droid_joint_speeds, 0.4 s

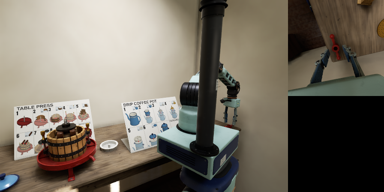R joints 75 67 -25 55 26 63 9, 78 -660 60, -1 0 -100, 96 -28 -1, 54. Torso joints 389. Base. Camera -274 579 481, 72 -67 -19, -68 -73 -1

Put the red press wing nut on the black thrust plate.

[0.02, 0.09, 0.04, 0.01, 0.03, -0.13, -0.03, 0.61, 0.000, 0.000, 0.000, 0.000]
